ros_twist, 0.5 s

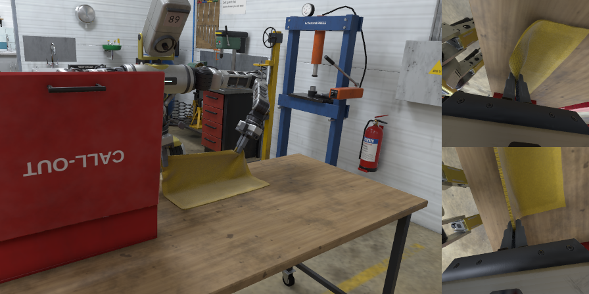R 323 -97 127, -3 17 -98, 100 2 -3, 3. L 307 258 128, -1 -50 -86, 100 2 -3, 5. Base. Camera 1470 -650 573, -78 55 -28, 56 83 5

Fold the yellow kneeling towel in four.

right_twist: {linear: {x: 0.106, y: 0.008, z: -0.037}, angular: {x: 0.01, y: 0.07, z: 0.03}}
right_gripper: {position: 0.000}
left_twist: {linear: {x: 0.107, y: 0.012, z: -0.035}, angular: {x: 0.01, y: 0.09, z: 0.02}}
left_gripper: {position: 0.000}
cmd_vel: {linear: {x: 0.000, y: 0.000}, angular: {z: 0.000}}
